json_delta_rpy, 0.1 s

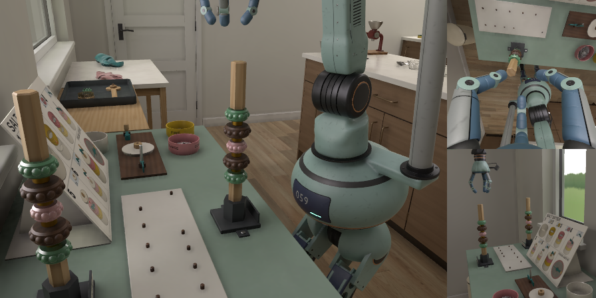R 364 49 427, 0 0 -100, -64 -77 0, 57, tips 0 -36 146, 31 18 147, -31 18 146. Camera 765 679 460, -49 -79 -37, -85 53 1

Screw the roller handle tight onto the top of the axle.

{"done": true}
